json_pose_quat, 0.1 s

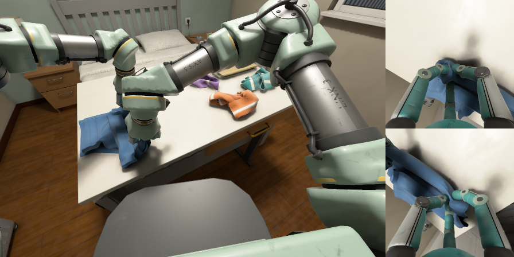R 428 115 881, 33 28 -90, -88 -26 -40, 2, tips 0 -6 144, 15 5 145, -5 2 143. L 613 180 880, 17 22 -96, -17 -95 -25, 7, tips 0 13 144, 6 -3 145, -13 -6 143. Base. Head -8 48. Camera 104 -10 1259, 66 -9 -75, -14 -99 0
{"right": {"position": [0.428, 0.115, 0.881], "rotation": [0.215, -0.790, 0.571, -0.056], "gripper": 0.002, "thumb": [0.000, -0.006, 0.144], "index": [0.015, 0.005, 0.145], "middle": [-0.005, 0.002, 0.143]}, "left": {"position": [0.613, 0.180, 0.880], "rotation": [0.119, -0.985, 0.097, -0.077], "gripper": 0.007, "thumb": [0.000, 0.013, 0.144], "index": [0.006, -0.003, 0.145], "middle": [-0.013, -0.006, 0.143]}, "base": [0.000, 0.000, 0.000], "head": [-0.141, 0.836]}

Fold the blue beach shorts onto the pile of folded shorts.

{"right": {"position": [0.426, 0.121, 0.902], "rotation": [0.215, -0.790, 0.572, -0.055], "gripper": 0.025, "thumb": [0.000, 0.017, 0.127], "index": [-0.018, -0.010, 0.119], "middle": [0.022, -0.012, 0.120]}, "left": {"position": [0.611, 0.187, 0.901], "rotation": [0.120, -0.985, 0.097, -0.076], "gripper": 0.020, "thumb": [0.000, -0.009, 0.130], "index": [-0.024, 0.014, 0.116], "middle": [0.015, 0.008, 0.122]}, "head": [-0.142, 0.836]}
